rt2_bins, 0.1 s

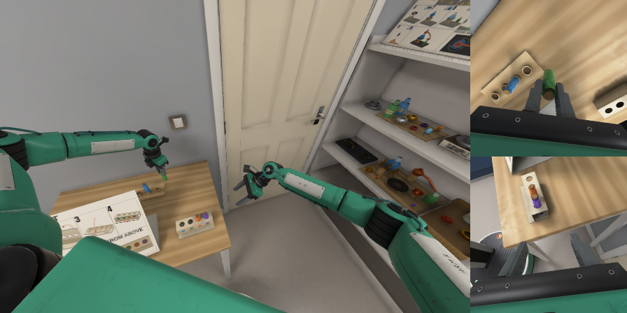R 535 138 146, -31 63 -71, 90 45 0, 70. L 543 542 167, -1 1 -100, -25 -97 -1, 21. Base. Camera 135 28 792, 69 21 -69, 29 -96 0

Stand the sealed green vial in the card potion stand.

0 128 128 128 128 128 128 92 130 113 127 128 128 128 217 128 128 128
